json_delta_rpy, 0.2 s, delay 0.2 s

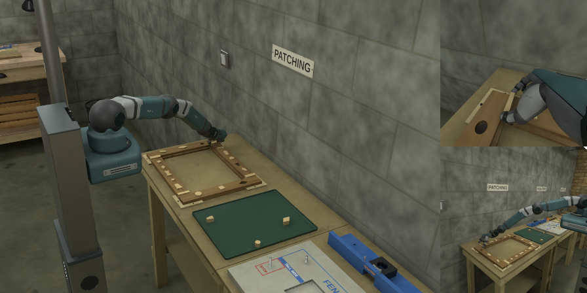R 705 465 37, 6 59 -81, 100 -7 2, 31, tips 14 15 124, 16 78 125, 6 44 69. Base. Camera -254 -1377 1073, 42 78 -46, 88 -47 0

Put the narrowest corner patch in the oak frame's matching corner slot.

{"arm": {"grip": 0.31, "thumb": {"thumb_x": -1.6, "thumb_y": -4.0, "thumb_z": 0.2}, "index": {"index_x": 0.5, "index_y": 4.1, "index_z": 0.5}}}
